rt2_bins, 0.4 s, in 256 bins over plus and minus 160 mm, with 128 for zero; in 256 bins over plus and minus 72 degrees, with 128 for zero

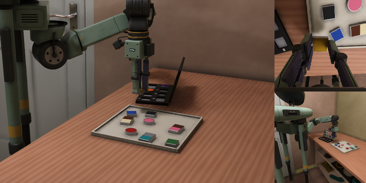R 507 -285 910, 2 -3 -100, -58 -82 1, 29. Base. Camera 297 -1476 1276, 16 94 -30, 99 -16 2

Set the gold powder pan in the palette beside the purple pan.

0 169 192 127 128 128 141 213 128 128 128
